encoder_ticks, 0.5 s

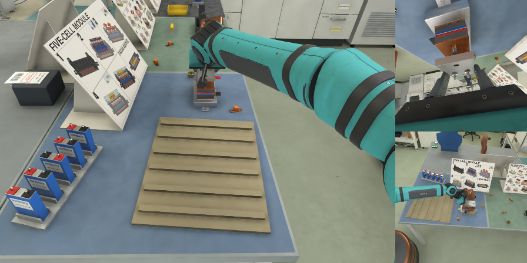R joints 72 15 86 -29 38 41, 275 -874 113, -9 -71 -69, 99 -12 0, 58. Base. Camera 424 -61 541, -12 -75 -65, -99 14 2
2866,2224,3032,1716,2485,2519,58,0,0,2048

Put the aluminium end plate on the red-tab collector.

2866,2226,3042,1708,2474,2529,46,0,0,2048
